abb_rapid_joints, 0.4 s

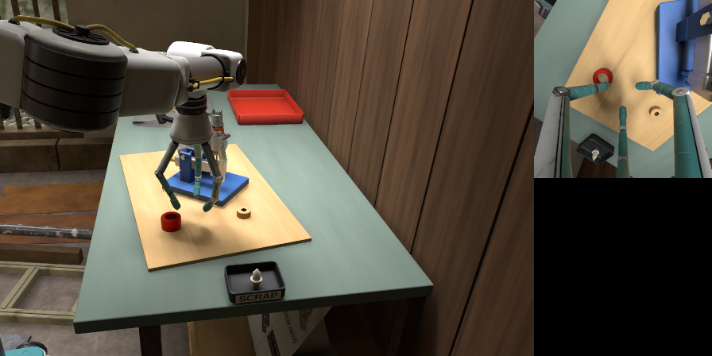R joints 77 32 -91 86 -101 81 -135, 533 -79 61, 0 0 -100, 99 17 0, 55, tips 0 -34 199, 29 17 199, -29 17 199. Torso joints 454. Camera 403 -923 562, 29 84 -46, 95 -30 5
MoveAbsJ [77.3,32.5,-91.5,86.1,-100.7,81.0,-135.2], vmax, fine, tool0;
g_MoveTo 55.1;
Set_thumb [0.0,-34.1,199.2];
Set_index [29.2,17.3,199.0];
Set_middle [-29.3,17.0,199.3];
Set_torso [453.8];

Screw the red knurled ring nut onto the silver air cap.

MoveAbsJ [76.5,36.5,-92.3,95.9,-102.4,80.9,-129.3], vmax, fine, tool0;
g_MoveTo 55.4;
Set_thumb [0.0,-33.4,199.2];
Set_index [29.3,16.9,198.9];
Set_middle [-29.2,16.8,199.2];
